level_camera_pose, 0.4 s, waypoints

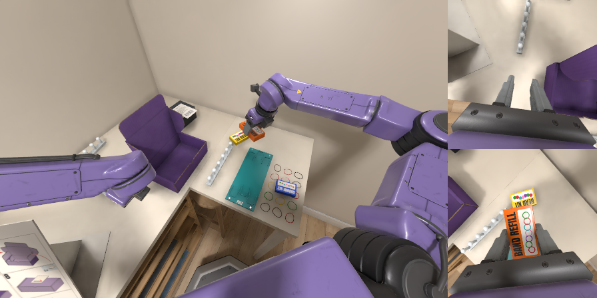R 114 446 478, -16 95 27, 85 -1 52, 54. L -277 453 212, -45 87 21, 42 0 91, 35. Base. Head -18 50. Camera 594, 0 77 64, 100 0 0
R529611369484595527585499552054 L431613303455587521542500591035 B500500500 E500500

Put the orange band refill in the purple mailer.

R484614362475595519560500580052
